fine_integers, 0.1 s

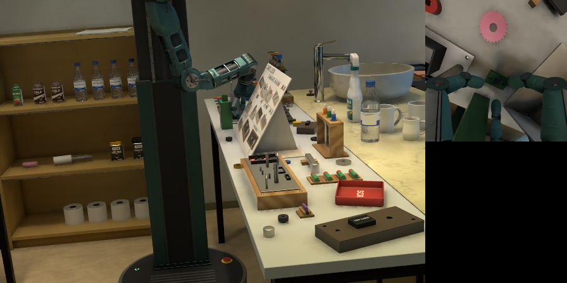R -134 317 858, 0 0 -100, 100 6 0, 47, tips 0 -32 136, 27 16 137, -27 16 137. Base. Camera 2096 42 1373, -96 6 -26, 8 99 -7
-13379,31698,85809,-21571,-22832,69,4678,0,-3220,13648,2723,1572,13665,-2721,1571,13666,0,0,0

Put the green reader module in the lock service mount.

-13319,31549,85342,-21747,-22663,-58,4704,0,-3247,13690,2721,1629,13677,-2719,1628,13678,1,0,0
